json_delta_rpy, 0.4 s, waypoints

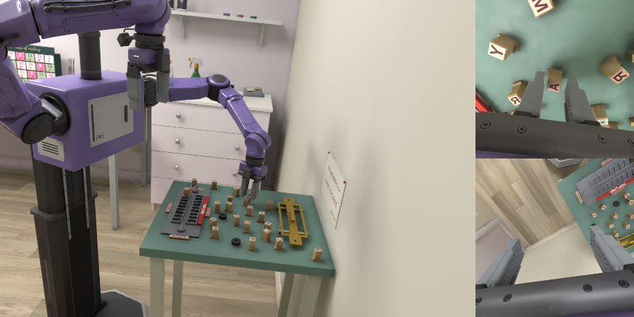R 392 -163 452, 0 0 -100, 0 100 0, 94. L 525 265 46, -2 -8 -100, 99 -17 -1, 31. Base. Camera 906 -857 666, -34 86 -38, 91 40 10

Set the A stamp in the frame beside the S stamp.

{"right": {"position": {"x": 0.1, "y": 0.0, "z": -0.1}}, "left": {"position": {"x": -0.1, "y": -1.3, "z": -15.9}, "rotation": {"roll": 0.0, "pitch": -0.1, "yaw": -0.2}}, "base": {"forward": -0.1, "left": 0.0, "turn_left": 0.0}}
